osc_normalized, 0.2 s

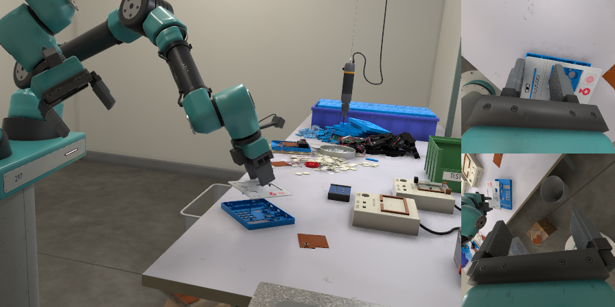R 418 -360 239, 65 -3 -76, -56 -69 -46, 94. L 748 -115 81, 36 24 -90, 54 -84 0, 41. Camera 787 -1187 384, -11 97 -23, 99 12 6

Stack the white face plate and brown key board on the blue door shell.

[0.000, 0.000, 0.000, 0.000, 0.000, 0.000, -1.00, -0.015, -0.048, -0.052, 0.000, 0.000, 0.000, 0.25]
